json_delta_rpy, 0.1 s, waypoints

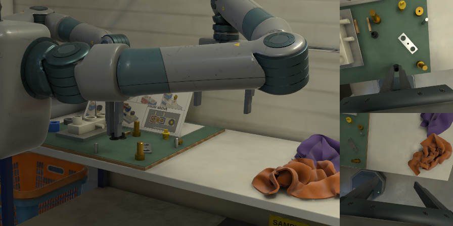R 417 -434 220, 0 0 -100, 0 -100 0, 128. L 462 -65 76, 1 0 -100, 0 -100 0, 17. Base. Camera -775 -967 495, 84 49 -23, 51 -86 4

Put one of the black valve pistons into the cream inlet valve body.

{"right": {"position": {"x": 0.1, "y": 0.1, "z": 0.0}, "rotation": {"roll": -0.1, "pitch": 0.0, "yaw": 0.0}}, "left": {"position": {"x": 70.4, "y": 107.8, "z": 30.9}, "rotation": {"roll": 0.1, "pitch": 0.5, "yaw": 0.1}, "grip": 0.00}, "base": {"forward": 0.3, "left": -0.1, "turn_left": 0.0}}
